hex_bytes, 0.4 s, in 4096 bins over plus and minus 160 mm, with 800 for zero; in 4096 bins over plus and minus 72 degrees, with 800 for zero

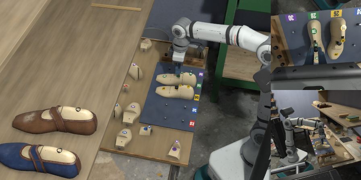R 192 1203 1358, 0 100 0, -22 0 -97, 11. Base. Camera 1293, 0 70 72, 100 0 0

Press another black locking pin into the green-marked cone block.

7FF7FF834800800800FFF800800800
